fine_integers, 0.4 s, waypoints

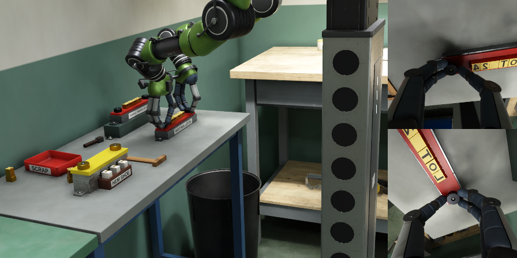R 448 -126 51, 0 0 -100, 92 -39 0, 20, tips 0 -19 145, 12 18 147, -12 17 147. L 450 47 52, 0 0 -100, -25 -97 0, 20, tips 0 19 145, 12 -18 147, -12 -19 147. Base. Camera -350 1433 519, 43 -85 -30, -90 -43 -6
44850,-12611,5120,26156,17343,29,1975,0,-1919,14525,1152,1790,14672,-1152,1743,14654,45015,4678,5244,-31147,3878,-20,1997,0,1899,14543,1152,-1752,14669,-1152,-1864,14741,0,0,0

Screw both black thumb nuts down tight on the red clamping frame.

44819,-12536,5175,25308,18687,-56,190,0,-411,13905,1152,463,14136,-1152,636,14262,44918,4615,5286,-31319,2398,-74,128,0,341,13866,1152,-661,14240,-1152,-562,14175,-6,14,0
